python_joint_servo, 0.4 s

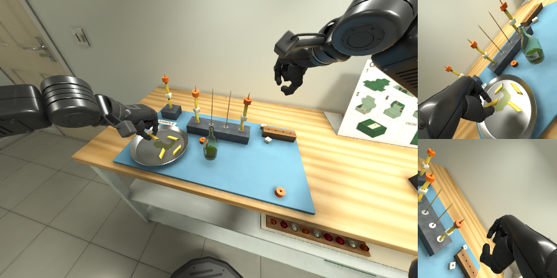R joints 122 58 -76 114 68 -92 48, 516 -274 236, 23 -17 -96, 97 2 23, 5, tips 17 33 106, 18 61 108, 7 44 74, -10 40 66, -21 39 59. L joints 129 48 -111 116 78 -47 35, 524 122 92, 17 1 -99, -77 62 -13, 1, tips 15 -35 125, 16 -58 126, 7 -44 72, -10 -40 64, -21 -39 58. Torso joints 182. Base. Head -8 35. Camera 163 -13 407, 71 -11 -70, -14 -99 2
right.servo_j([2.126, 1.019, -1.320, 1.994, 1.194, -1.612, 0.833])
right.gripper.move(0.005)
right.move_thumb(0.017, 0.033, 0.106)
right.move_index(0.018, 0.061, 0.108)
right.move_middle(0.007, 0.044, 0.074)
right.move_ring(-0.010, 0.040, 0.066)
right.move_little(-0.021, 0.039, 0.059)
left.servo_j([2.256, 0.846, -1.944, 2.020, 1.366, -0.820, 0.620])
left.gripper.move(0.001)
left.move_thumb(0.015, -0.035, 0.125)
left.move_index(0.016, -0.058, 0.126)
left.move_middle(0.007, -0.044, 0.072)
left.move_ring(-0.010, -0.040, 0.064)
left.move_little(-0.021, -0.039, 0.058)
torso.move(0.182)
base.move(0.000, 0.000, 0.000)
head.move(-0.138, 0.611)

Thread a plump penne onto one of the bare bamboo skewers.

right.servo_j([2.123, 1.020, -1.321, 1.995, 1.192, -1.610, 0.834])
right.move_thumb(0.017, 0.032, 0.107)
left.servo_j([2.267, 0.775, -1.916, 2.064, 1.120, -0.756, 0.625])
left.gripper.move(0.000)
left.move_thumb(0.015, -0.037, 0.124)
left.move_index(0.016, -0.055, 0.125)
